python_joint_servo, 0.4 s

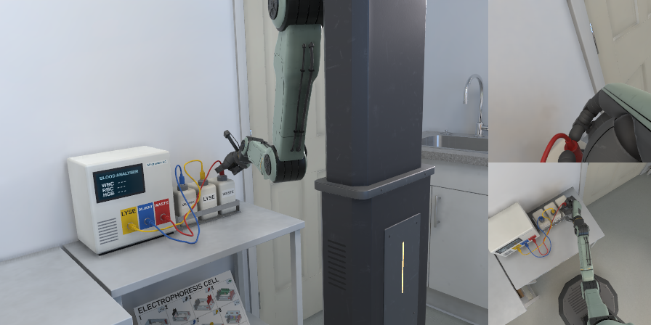R joints 26 14 81 16 -34 49, 739 -228 173, 72 37 -59, 45 -89 -1, 6, tips 25 40 128, 24 76 130, 8 54 76, -14 52 68. Torso joints 776. Base. Camera -609 738 550, 76 -62 -21, -64 -77 -5
arm.servo_j([0.453, 0.238, 1.412, 0.276, -0.598, 0.851])
arm.gripper.move(0.006)
arm.move_thumb(0.025, 0.040, 0.128)
arm.move_index(0.024, 0.076, 0.130)
arm.move_middle(0.008, 0.054, 0.076)
arm.move_ring(-0.014, 0.052, 0.068)
torso.move(0.776)
base.move(0.000, 0.000, 0.000)

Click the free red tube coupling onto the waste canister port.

arm.servo_j([0.495, 0.198, 1.489, 0.322, -0.644, 0.799])
arm.gripper.move(0.011)
arm.move_thumb(0.026, 0.036, 0.128)
arm.move_index(0.023, 0.077, 0.129)
arm.move_middle(0.008, 0.053, 0.077)
